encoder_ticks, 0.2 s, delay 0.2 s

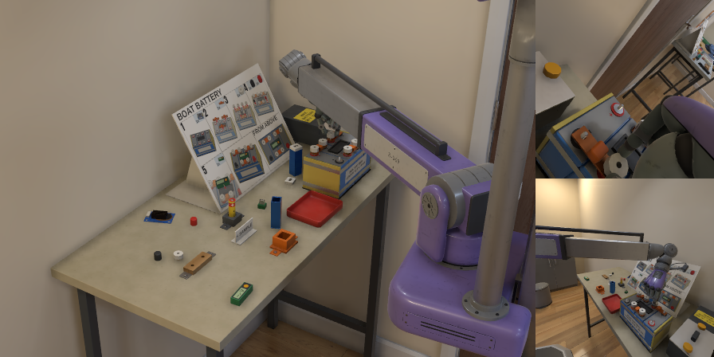R joints 39 89 311 -29 -113 126, 559 -533 135, 0 -1 -100, -99 -16 0, 3, tips 15 31 122, 15 65 123, 7 32 70, -8 29 65, -17 31 57. Torso joints 697. Base. Camera -219 1504 1245, 37 -78 -50, -90 -44 0
2492,3064,311,1713,765,3481,3,15,31,122,15,65,123,7,32,70,-8,29,65,-17,31,57,697,0,0,2048

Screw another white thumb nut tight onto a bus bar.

2493,3065,315,1716,755,3488,7,16,27,122,14,67,123,7,32,72,-8,29,64,-16,31,58,697,0,0,2048
